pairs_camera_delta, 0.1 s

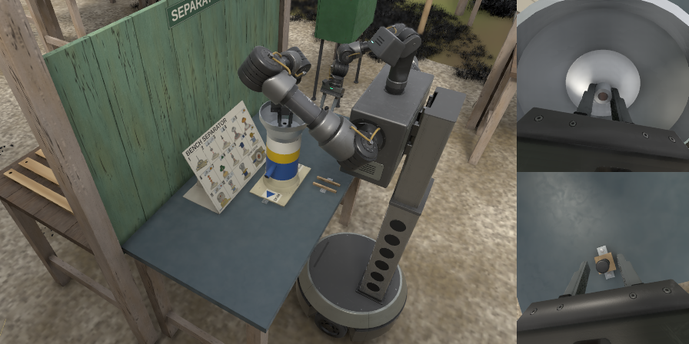R 353 -329 1977, -25 90 37, -82 -40 42, 50. L 103 -182 1491, 0 73 68, 100 7 -6, 27. Base. Camera 1194, 0 -73 -69

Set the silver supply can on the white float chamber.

R: position x=+0 y=+0 z=-1 grip=-40 | L: position x=+0 y=+1 z=+1 grip=+21 | base forward=+0 left=+0 turn_left=+0.0
